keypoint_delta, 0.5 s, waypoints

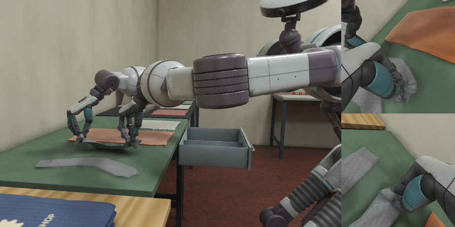R -377 277 1169, 0 100 0, -95 0 -32, 0, tips 22 46 154, 29 64 155, 7 60 154. L -159 274 1121, -3 100 3, 80 4 -60, 0, tips 19 -46 154, 29 -58 153, 6 -62 154. Base. Camera 1149, 0 16 99, 100 -1 0

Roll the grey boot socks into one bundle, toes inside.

R499492487500500501500500501t504535484i499474488m500490494 L499492485503500498496500504t506464484i499519491m501511494 B500500500
